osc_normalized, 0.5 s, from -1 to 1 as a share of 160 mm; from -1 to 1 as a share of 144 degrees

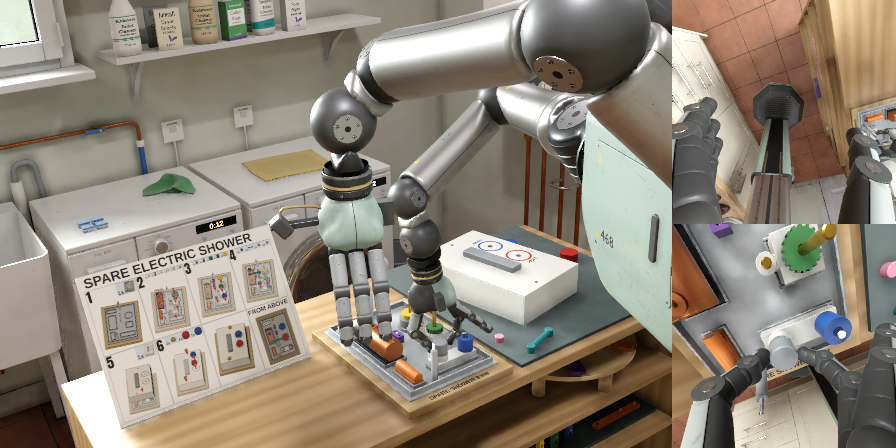R 258 -467 87, -15 -2 -99, -98 -12 15, 25, tips 0 -22 144, 23 92 138, 0 20 146, -23 96 135. L 484 -29 439, 0 0 -100, 0 -100 0, 126, tips 0 76 145, 23 -74 147, 0 -74 147, -23 -74 147. Base. Camera 604 825 903, -11 -92 -38, -99 15 -6

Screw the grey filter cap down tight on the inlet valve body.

[0.002, -0.004, -0.010, 0.000, -0.001, -0.297, 0.85, 0.000, 0.000, 0.000, 0.000, -0.025, 0.015, 0.000, 0.000, 0.000, 0.000, -0.045, 0.026, 0.000, 0.000, 0.000, 0.000, 0.000, 0.000, -1.00, 0.000, 0.000, 0.000, 0.000, 0.000, 0.000, 0.000, 0.000, 0.000, 0.000, 0.000, 0.000, 0.000, 0.000, 0.000]
